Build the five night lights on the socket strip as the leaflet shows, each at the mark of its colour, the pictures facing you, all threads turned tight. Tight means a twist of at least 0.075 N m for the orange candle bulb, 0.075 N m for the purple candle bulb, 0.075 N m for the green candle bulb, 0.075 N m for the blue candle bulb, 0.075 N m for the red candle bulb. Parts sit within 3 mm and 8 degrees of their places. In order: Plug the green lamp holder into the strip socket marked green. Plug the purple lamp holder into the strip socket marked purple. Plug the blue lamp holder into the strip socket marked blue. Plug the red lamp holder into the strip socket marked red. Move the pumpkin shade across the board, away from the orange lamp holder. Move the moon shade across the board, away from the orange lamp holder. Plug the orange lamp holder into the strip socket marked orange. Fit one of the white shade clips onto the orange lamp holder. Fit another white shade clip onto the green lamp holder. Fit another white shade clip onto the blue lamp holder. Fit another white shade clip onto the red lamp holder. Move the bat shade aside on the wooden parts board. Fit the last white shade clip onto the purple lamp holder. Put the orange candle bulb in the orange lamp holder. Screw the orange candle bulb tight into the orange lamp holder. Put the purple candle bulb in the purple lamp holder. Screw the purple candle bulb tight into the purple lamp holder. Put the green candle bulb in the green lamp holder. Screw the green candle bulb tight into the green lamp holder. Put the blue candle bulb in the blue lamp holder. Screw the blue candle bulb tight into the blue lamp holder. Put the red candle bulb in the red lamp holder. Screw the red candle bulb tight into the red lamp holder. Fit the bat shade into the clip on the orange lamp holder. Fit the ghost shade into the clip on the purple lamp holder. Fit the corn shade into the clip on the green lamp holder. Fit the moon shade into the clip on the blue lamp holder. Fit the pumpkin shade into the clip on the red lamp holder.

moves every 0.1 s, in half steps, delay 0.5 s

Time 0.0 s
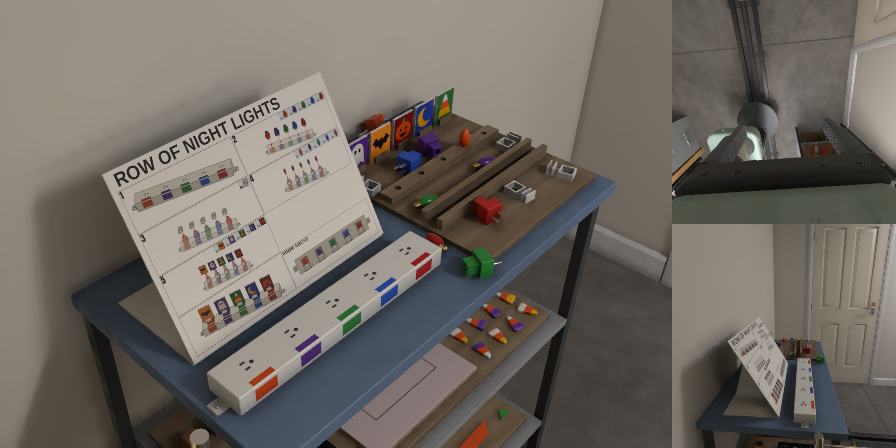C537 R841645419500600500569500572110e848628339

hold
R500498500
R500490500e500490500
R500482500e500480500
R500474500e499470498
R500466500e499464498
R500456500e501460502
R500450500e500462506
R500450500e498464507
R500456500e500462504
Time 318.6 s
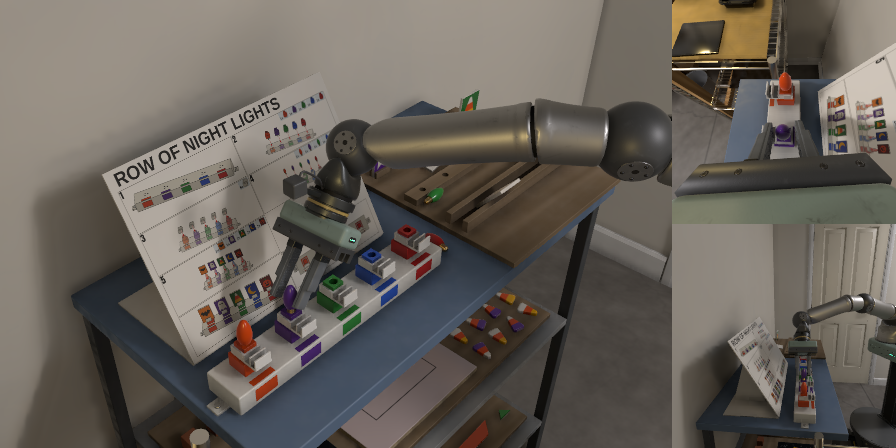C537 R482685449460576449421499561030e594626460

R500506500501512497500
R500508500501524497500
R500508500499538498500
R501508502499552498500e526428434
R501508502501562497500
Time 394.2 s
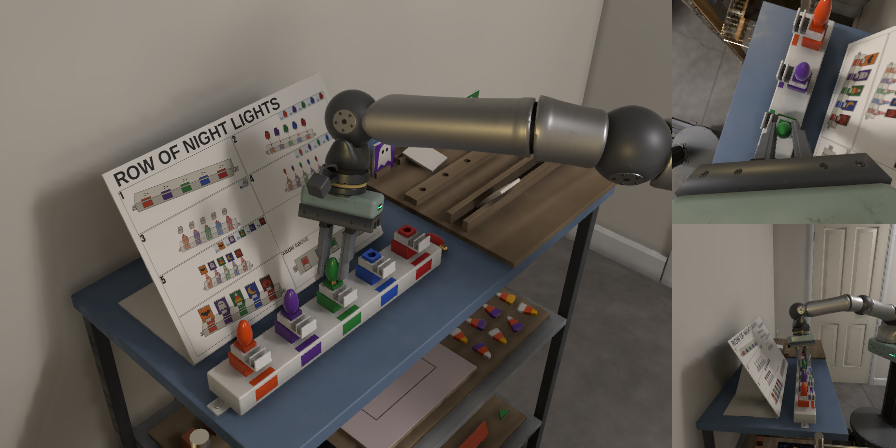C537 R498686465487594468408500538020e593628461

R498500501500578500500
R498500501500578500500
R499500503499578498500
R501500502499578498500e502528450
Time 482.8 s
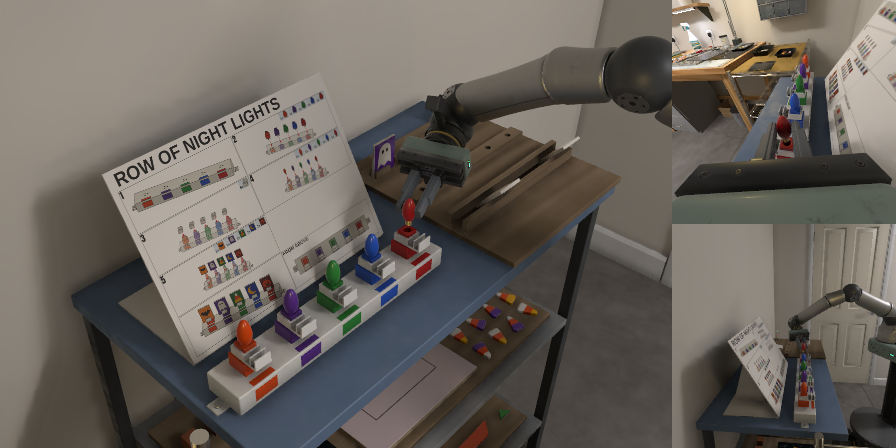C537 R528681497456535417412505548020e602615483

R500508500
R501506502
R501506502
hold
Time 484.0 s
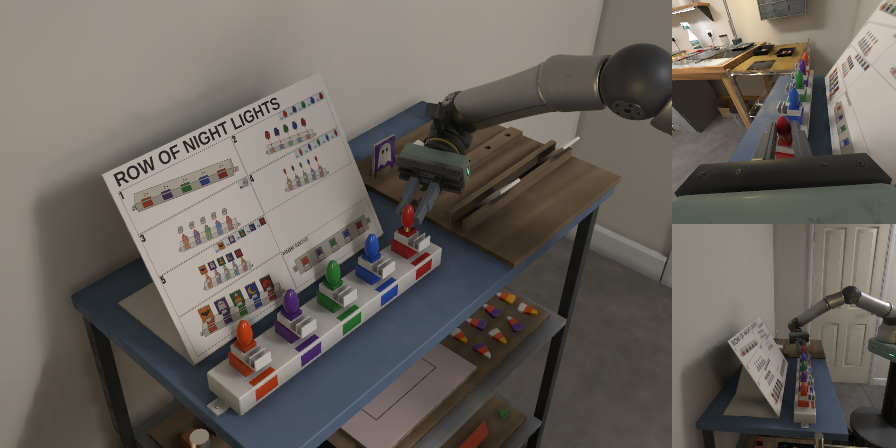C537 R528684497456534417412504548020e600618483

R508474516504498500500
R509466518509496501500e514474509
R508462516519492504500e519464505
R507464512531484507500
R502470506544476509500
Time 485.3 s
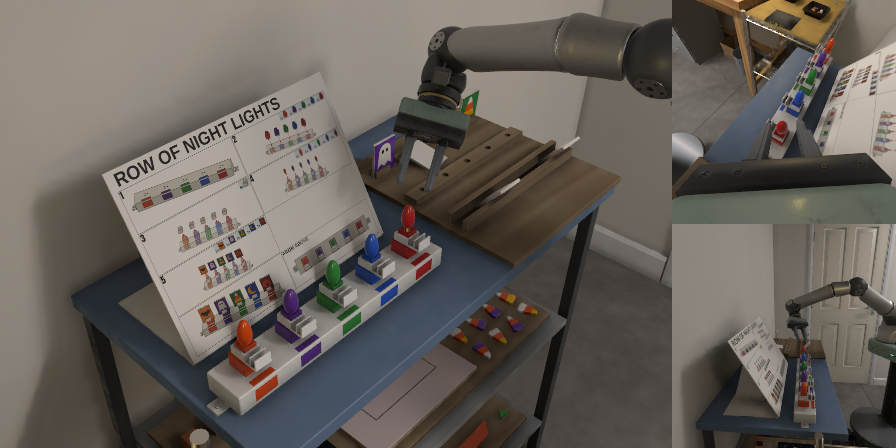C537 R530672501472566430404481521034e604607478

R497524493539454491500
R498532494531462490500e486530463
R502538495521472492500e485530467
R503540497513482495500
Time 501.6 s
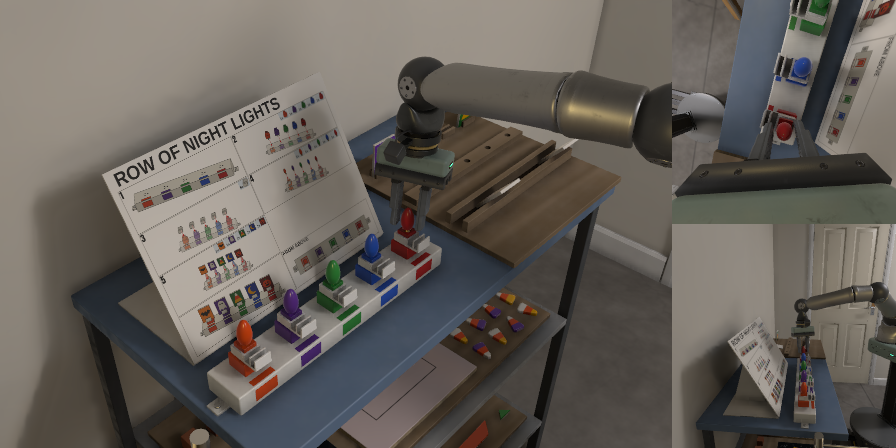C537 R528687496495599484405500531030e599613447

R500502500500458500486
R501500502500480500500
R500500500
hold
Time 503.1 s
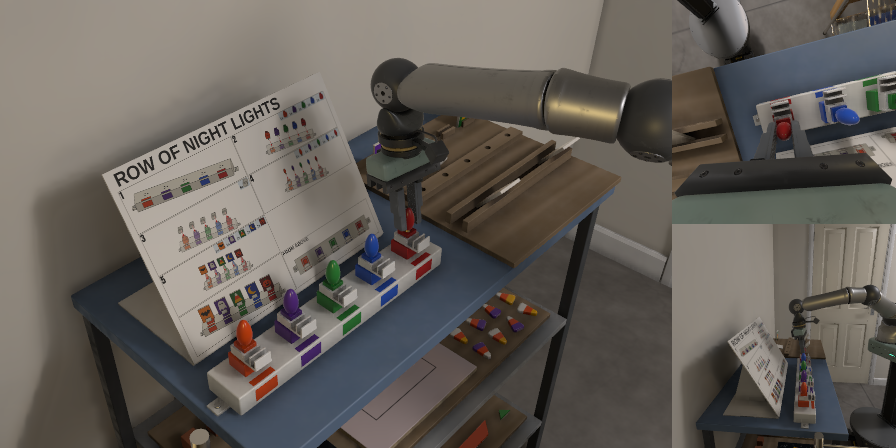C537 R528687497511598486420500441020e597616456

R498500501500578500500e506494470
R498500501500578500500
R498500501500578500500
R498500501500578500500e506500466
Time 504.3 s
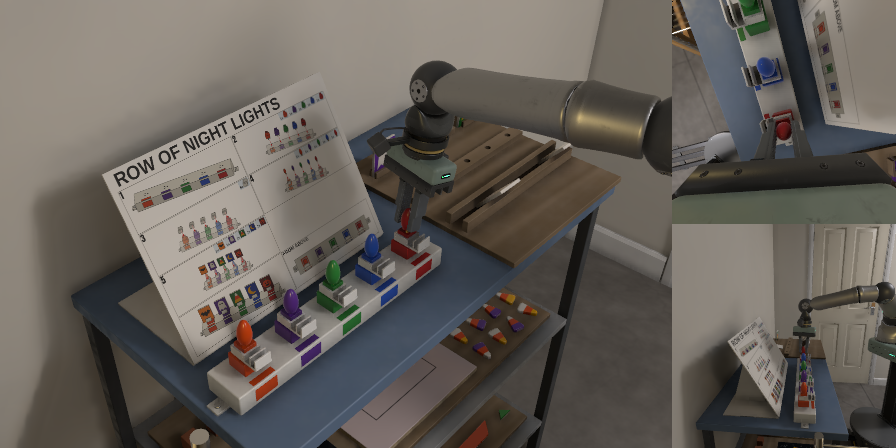C537 R528687497486599490441500581020e600613440

R501500504501578502500e496528474
R501500502500578500500
R501500502500578500500
R501500502500580500500e493532492
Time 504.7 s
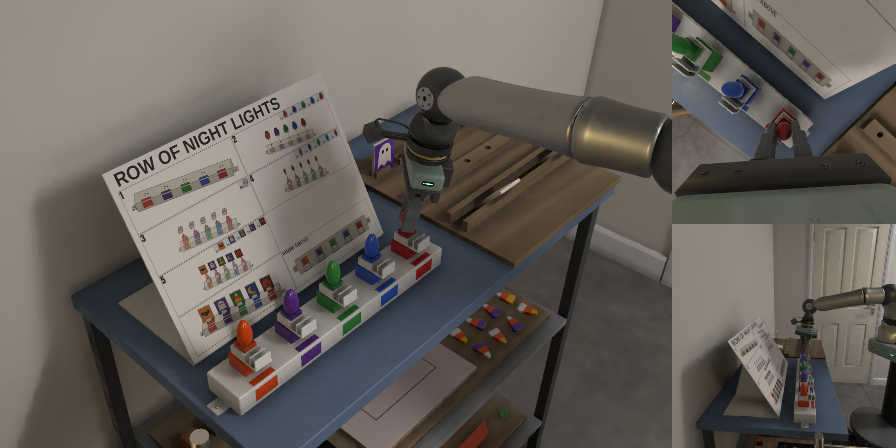C537 R528687497483599500505501600020e601616433

R501500502500580500500
R501502502500578500500
R501502502500578500500e490528508
R501502502500578500500
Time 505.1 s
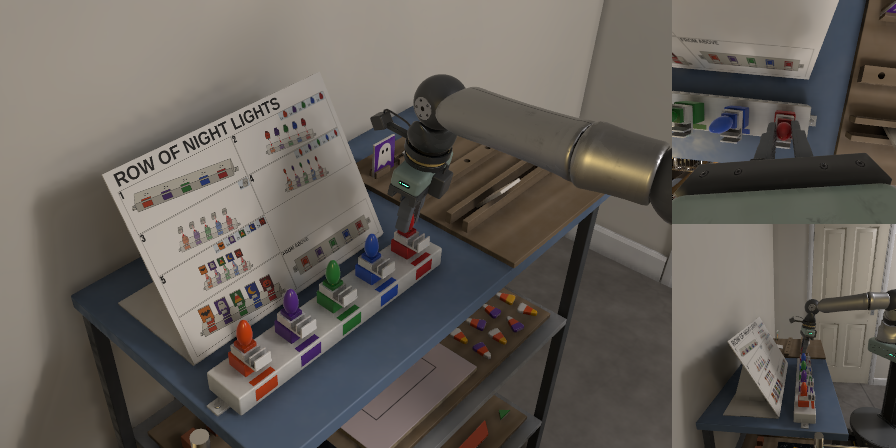C537 R528687497486598510561500580020e600622428

R503502501500578500500
R503502501500578500500e489522521
R503502501500580500500
R500502500500580500500
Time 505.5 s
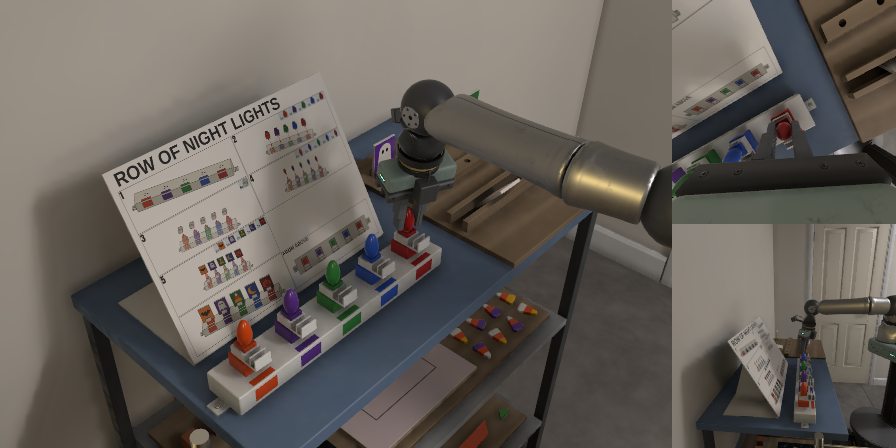C537 R528687498495598516595500531020e598628427

R500502500500578500500e492514529
R500502500501574502500
R500502500501568502500
R500502500500552500500
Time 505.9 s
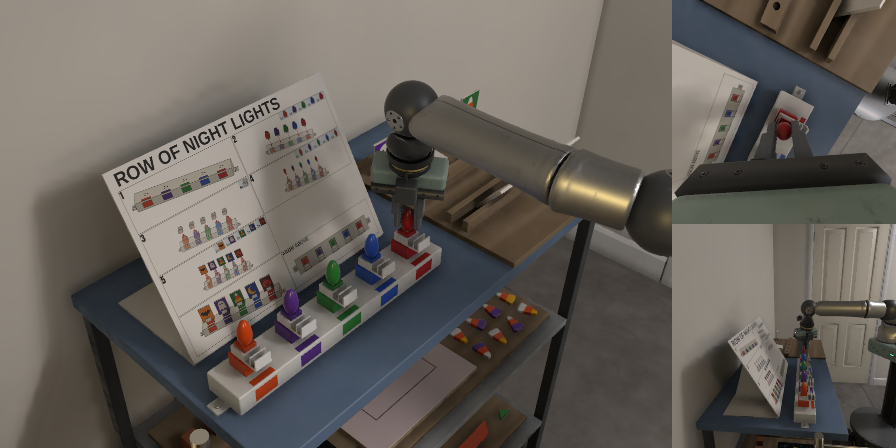C537 R528687498504598517598500479020e596633431

R500502500500534500510e498506511
R500502500501518502500
hold
hold
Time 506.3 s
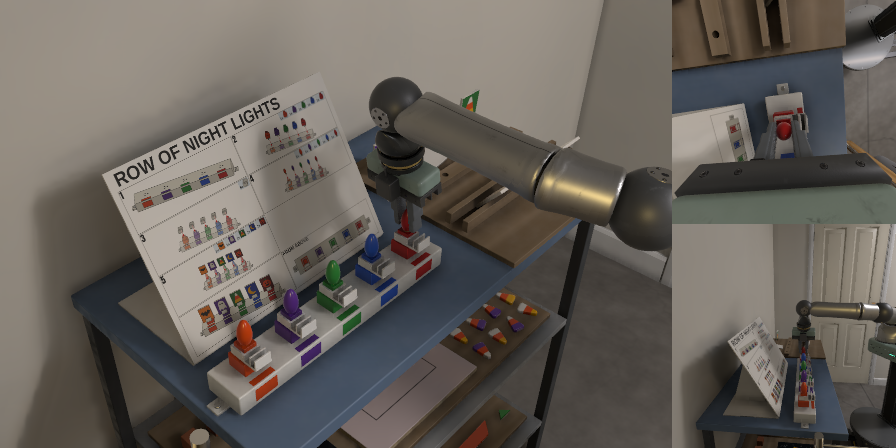C537 R529687497514598511563500423020e594636438

hold
hold
R500498500500484500500
R498498501500466500500
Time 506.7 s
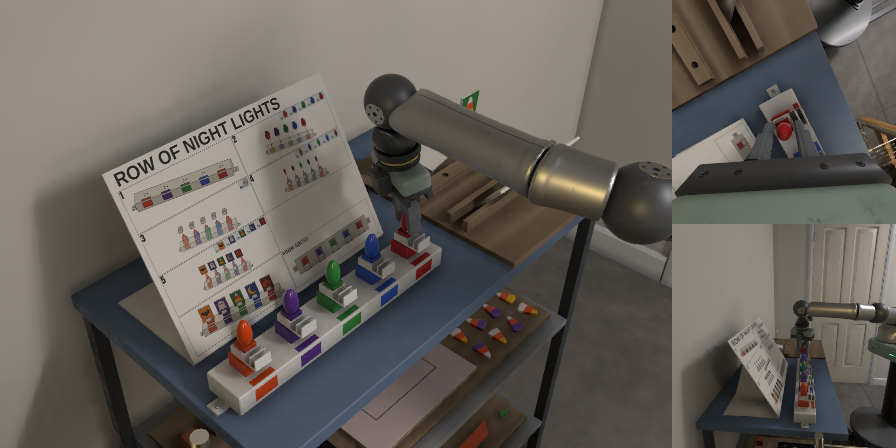C537 R529688497516598507539500408030e593636441

R498498501500444500500e505498479
R499500503500424500500
R500500500500412500500e510492464
R500498500500406500500
R498498501500404500500e513482467
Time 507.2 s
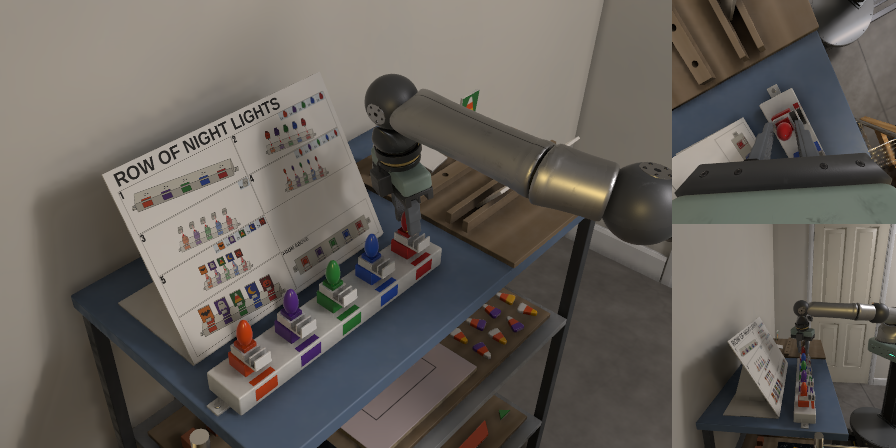C537 R529688497515598508543500410030e593636440

R498500501500404500500
R497502499500404500500e513476478
R497500499502404499500
R498500501502404499500e512470491
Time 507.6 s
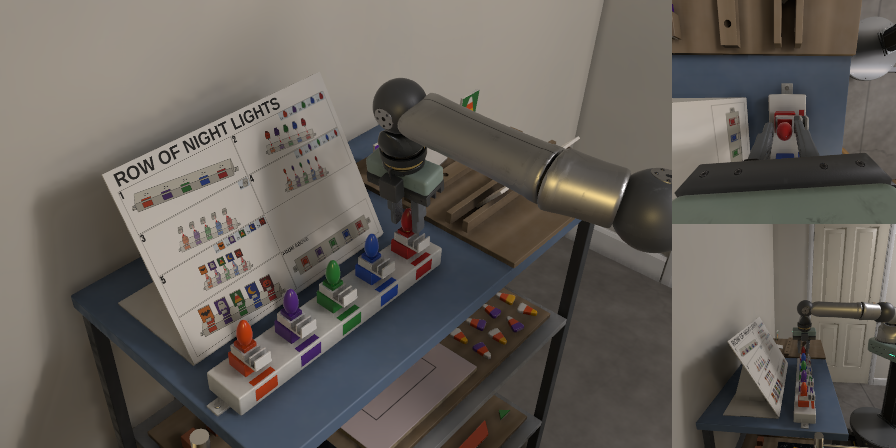C537 R528687498509599514583500445030e595635434

R500498500500404500500
R499498498500404500500e509466507
R499500498500404500500
R499502498500404500500e505468524
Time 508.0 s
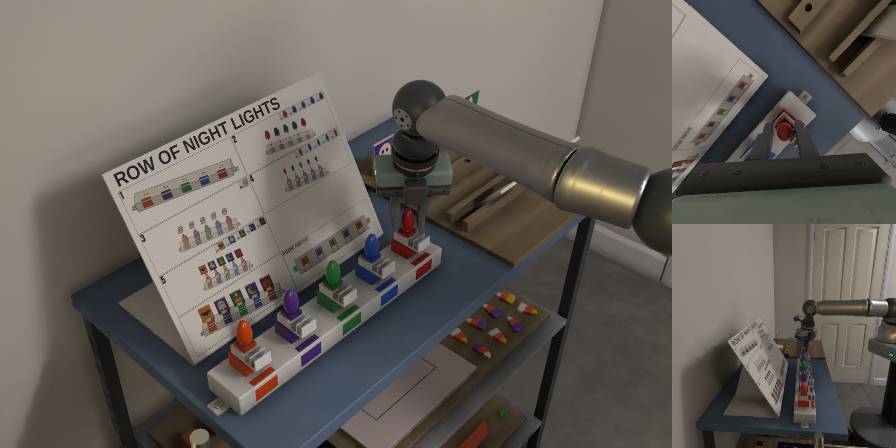C537 R528687498497599517599500515030e598630428

R500498500500404500500
R499498498500402500500e500476534
R499498498500402500500
R499502498500404500500e497486537
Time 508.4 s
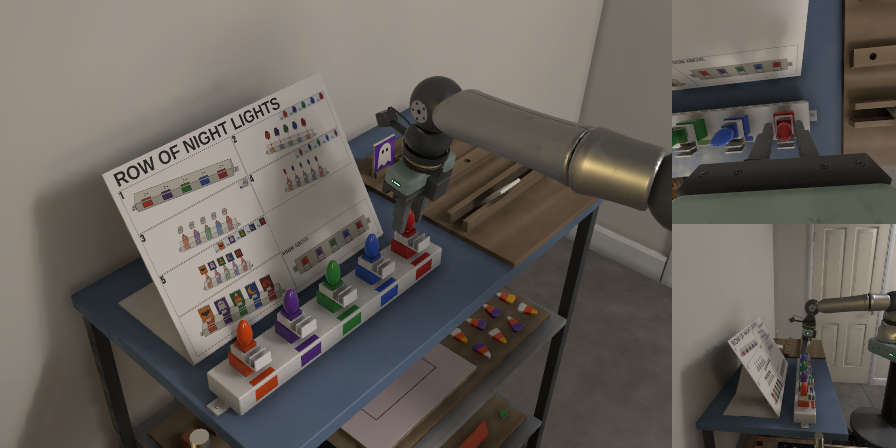C537 R528687498486598511563500578030e600622428

R502500499500404500500
R502500499500404500500e494494541
R502498499500404500500
R501500497500404500500e493504537
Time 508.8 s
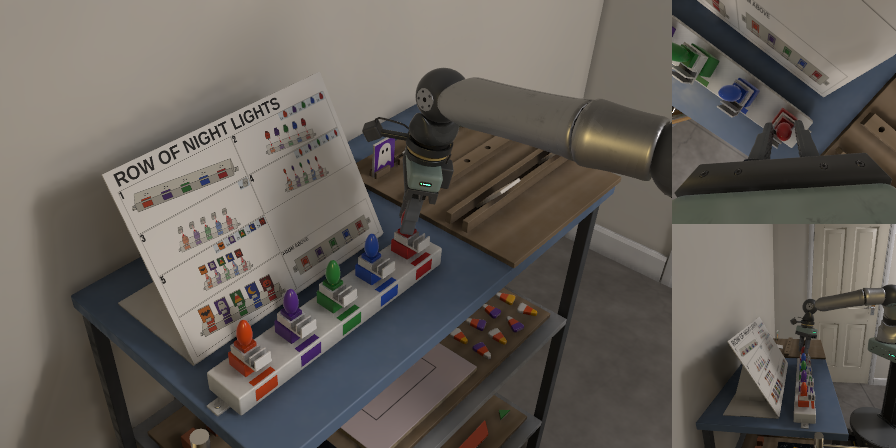C537 R528687497483598499494500600030e601616434

R502500499501404502500
R502500499500404500500e493512531
R503498501498406501500
R500502500498410501500
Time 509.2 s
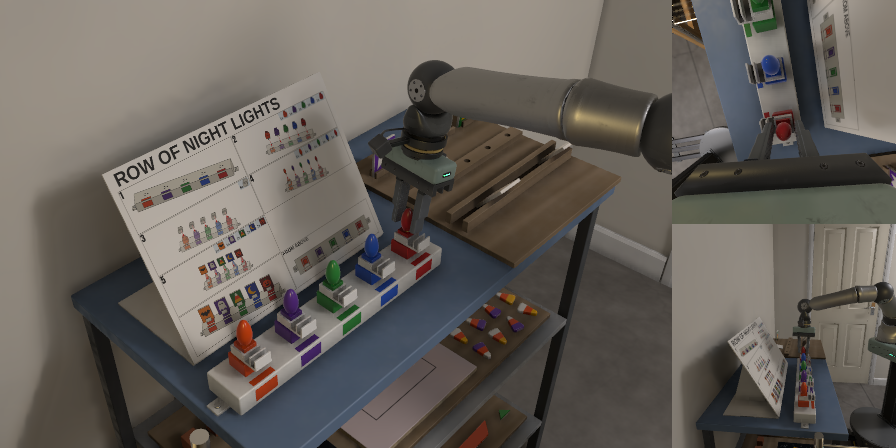C537 R528687497488598487428500570030e600613443

R500500500500416500500e494512517
R500500500500436500500
R501502502500458500486
R503500501500480500500
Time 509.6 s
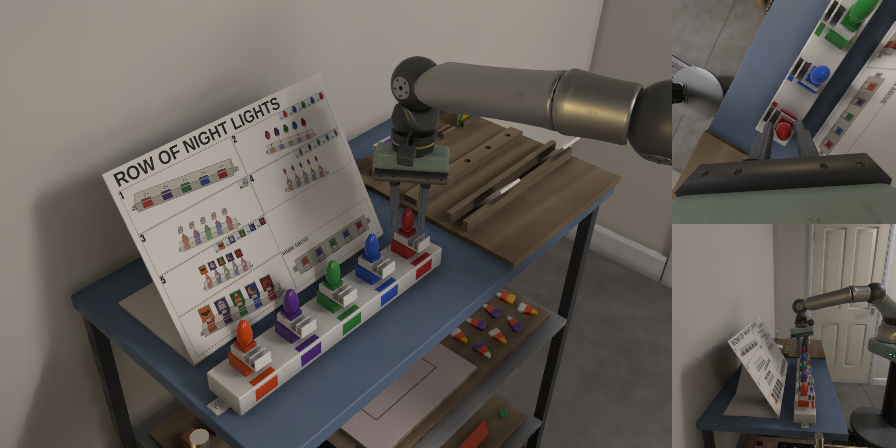C537 R528687497498599483401500512030e598614451

hold
hold
hold
R500500500500500500495
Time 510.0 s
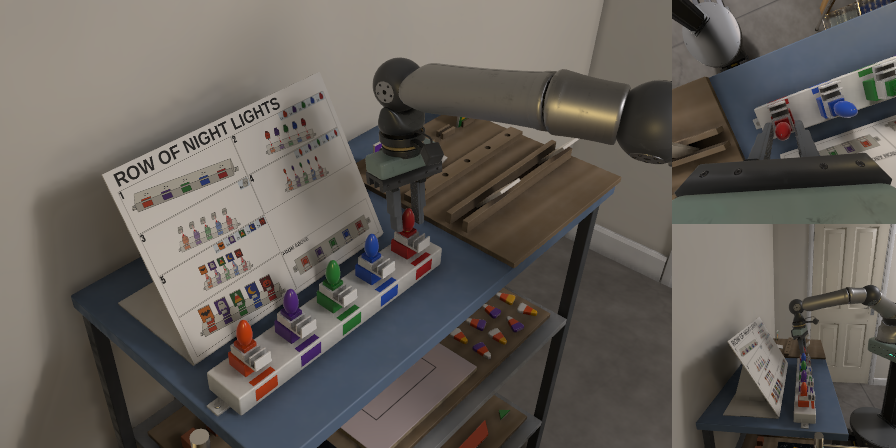C537 R528687497509598485414500449030e597617455

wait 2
R499500498498512501500
R499500498499528503500e501498491
R499500498501546502500
R497500499500562500500
R497500499500572500500
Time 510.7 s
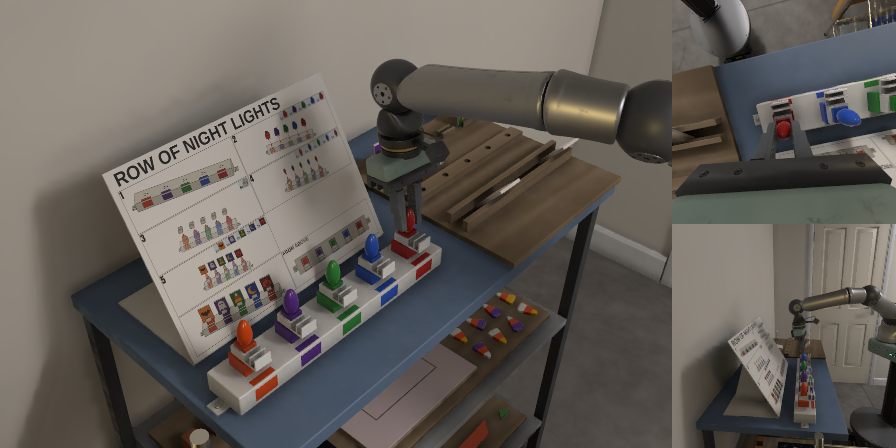C537 R529687497511598487422500437020e597617456

R497500499500576500500e505492479
R497500499500578500500
R497500499500578500500e504494473
R498500501498578501500
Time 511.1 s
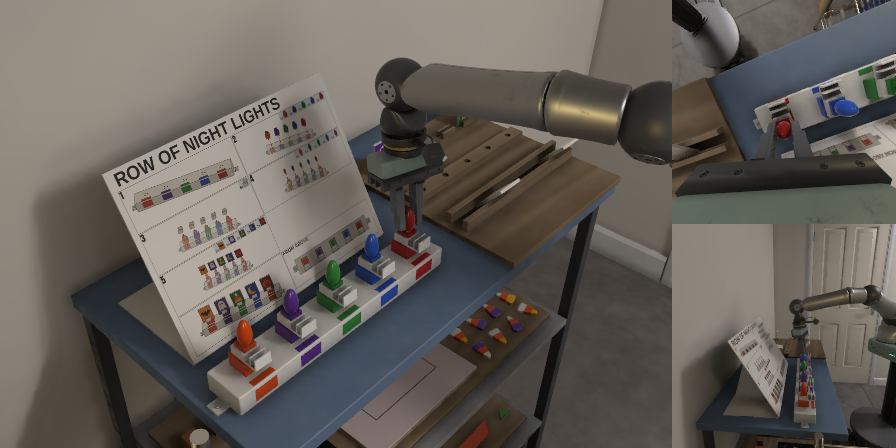C537 R529687497508599485411500455020e597616454

R498500501500578500500
R498500501500578500500e504500466
R498500501500578500500
R498500501500578500500
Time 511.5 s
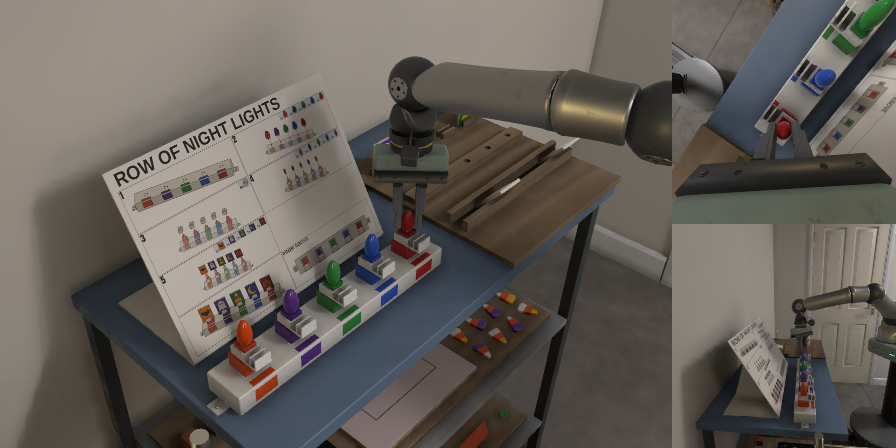C537 R528687497498599483401500511020e598614450

R499500503500578500500e504508466
R499500503500578500500
R499500503500578500500e501518465
R499500503500578500500
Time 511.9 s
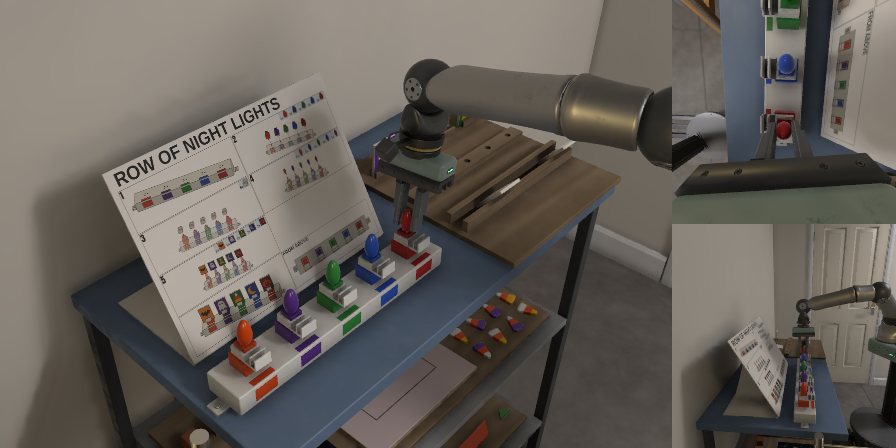C537 R528687497488598486424500565020e600613444

R499500503500578500500
R499500503500578500500e499524475
R499500503500580500500
R501500502500578500500e495530481
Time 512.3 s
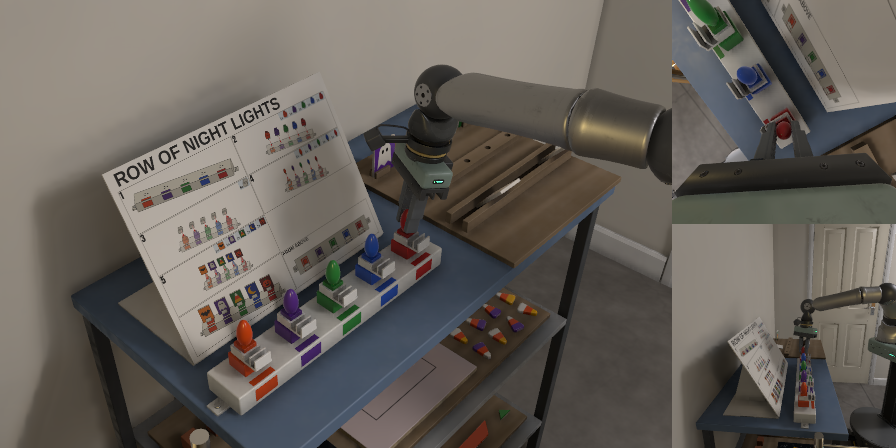C537 R528688497483598495475500597020e601614436

R501500502500578500500
R501500502500578500500
R501502502500578500500e492532497
R501502502500578500500
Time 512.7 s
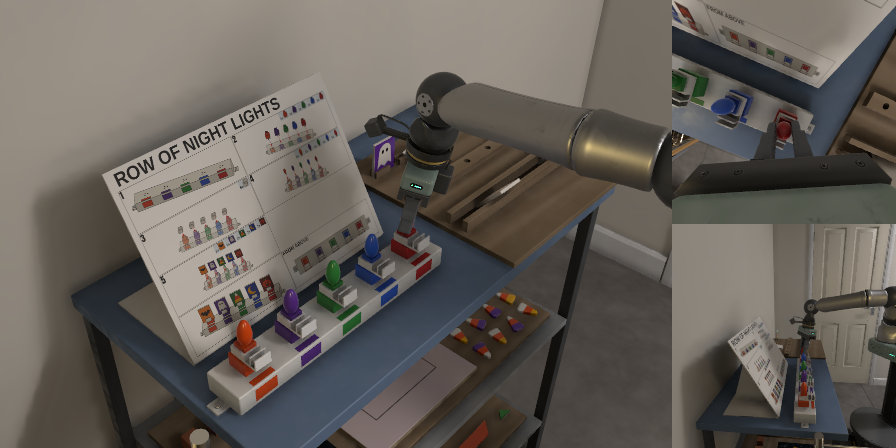C537 R528688497484598506534500594020e600619430

R501502502500578500500
R501502502498580501500e489526515
R501502502499580503500
R501502502501578502500
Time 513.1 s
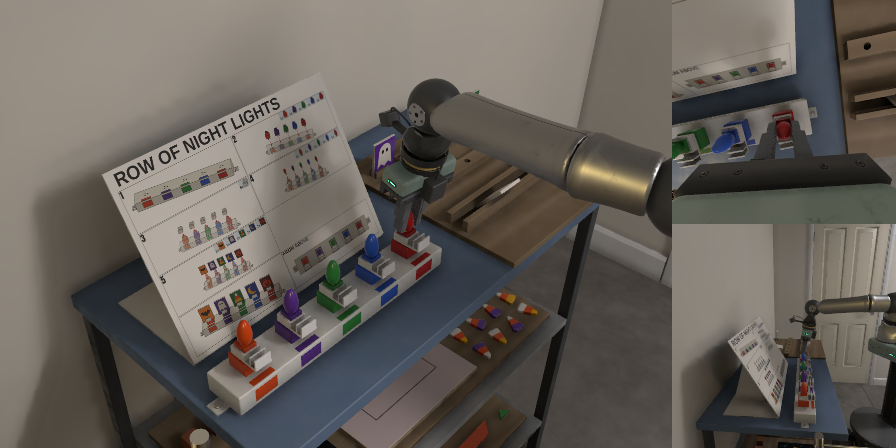C537 R528688497490599514582500558020e599625427

R500502500500578500500e489518526
R500502500500580500500
R502502499500580500500
R502502499498578501500e491512531
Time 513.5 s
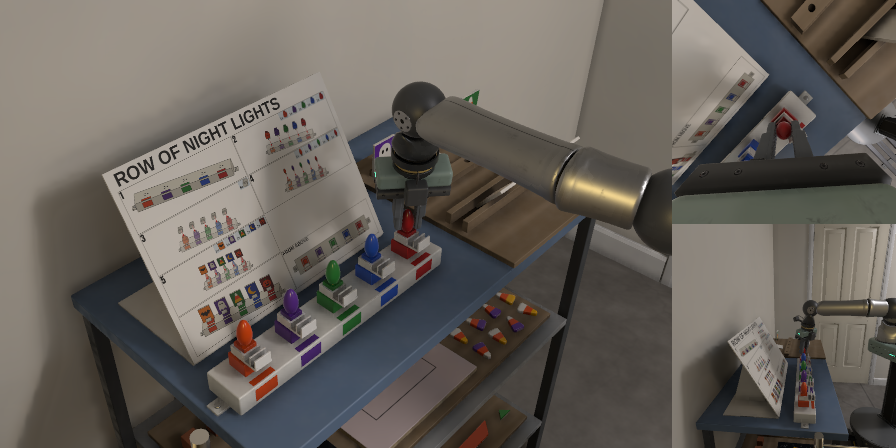C537 R528688497500599517600500501020e597631429

R500502500498572501500
R500502500500554500500
R500500500500536500500
R500500500500518500500
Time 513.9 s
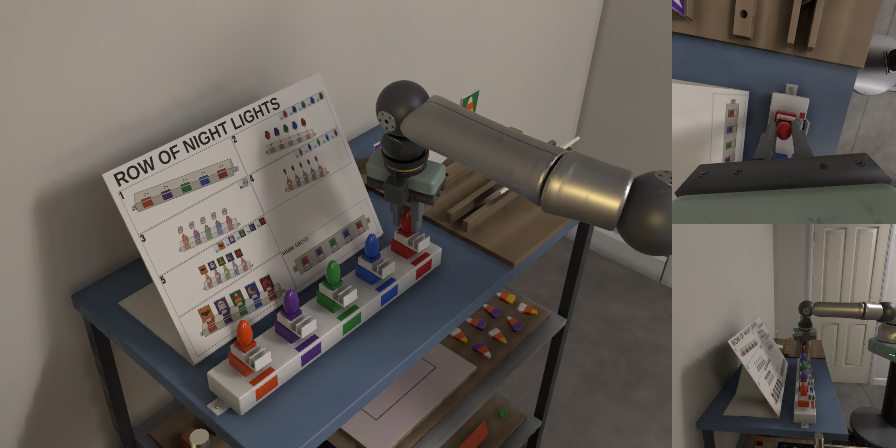C537 R528688497510598515583500445021e595635434

hold
hold
R500500500501502502511
hold
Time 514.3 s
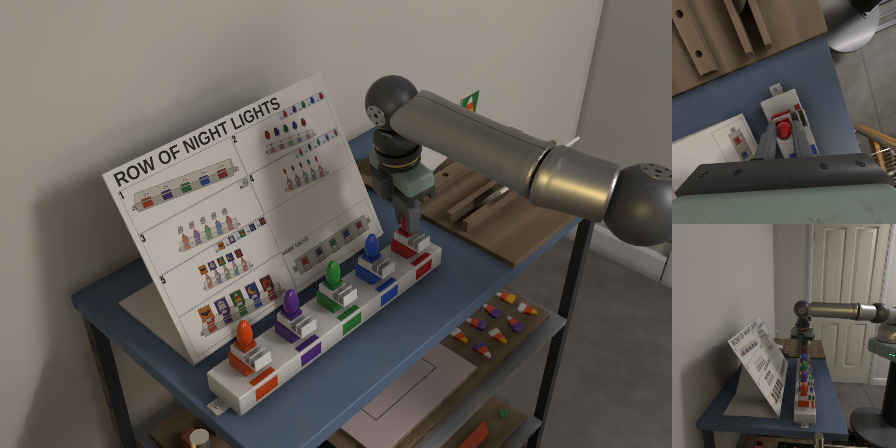C537 R529688497516598508546500411021e593636440

R500500500500500500500
hold
hold
hold
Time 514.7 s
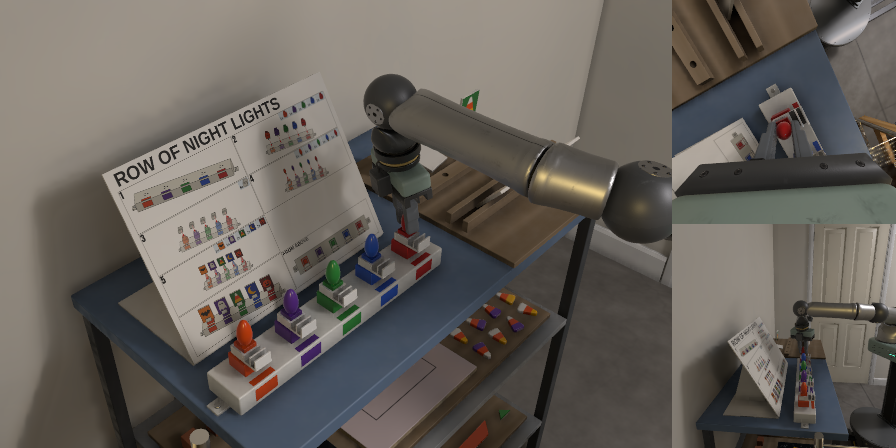C537 R529688497516598506539499408020e593636441

R500500500500486500500
R500500500500466500500
R500500500500442500500e507502474
R498500501500422500500
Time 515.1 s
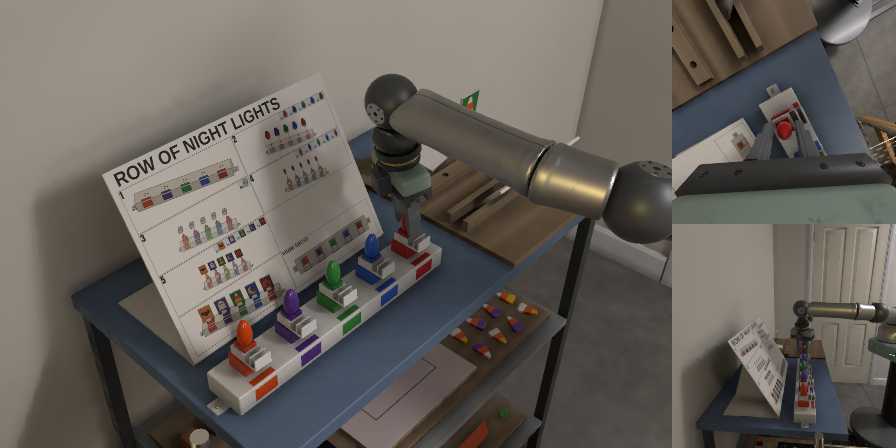C537 R529688497516599506539500408031e593636441

R498500501500414500500
R498498501500416500500e511488468
R500500500503434501500
R500500500502456499485
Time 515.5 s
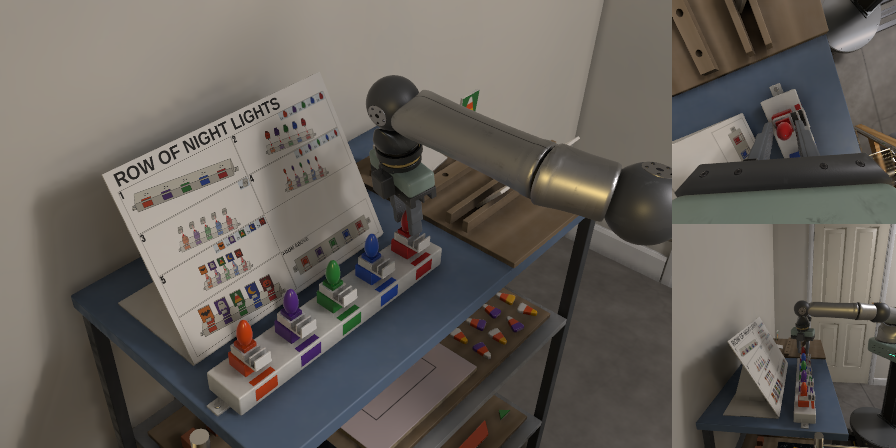C537 R529688497514599509555500416031e593636440

R500500500500478500500
hold
hold
R498500501500502500495
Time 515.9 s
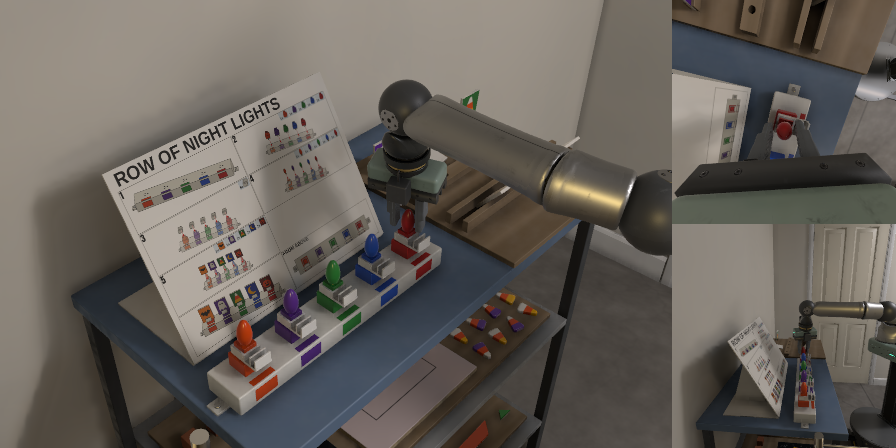C537 R528688498506599516593500464031e595634433

R498500501500510500500
R500500500500522500500
R500500500500542500500e494514513
R500500500500558500500
